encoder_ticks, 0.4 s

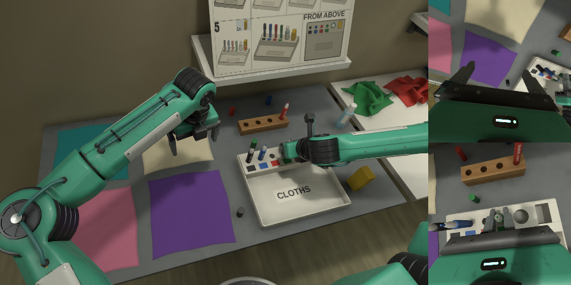R joints 115 64 -125 133 -130 68 -91, 540 -310 881, 60 -10 -79, -17 -99 -1, 17. L joints 102 17 -86 87 101 -98 71, 591 10 1008, 0 0 -100, 0 -100 0, 110. Torso joints 518. Base. Camera 220 166 1601, 49 -29 -82, -43 -90 6
3359,2782,630,3564,571,2827,1008,17,3210,2245,1072,3037,3199,930,2855,110,518,0,0,2048

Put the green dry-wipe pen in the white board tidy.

3356,2783,629,3564,567,2826,1009,0,3211,2245,1072,3037,3200,929,2855,110,518,0,0,2048
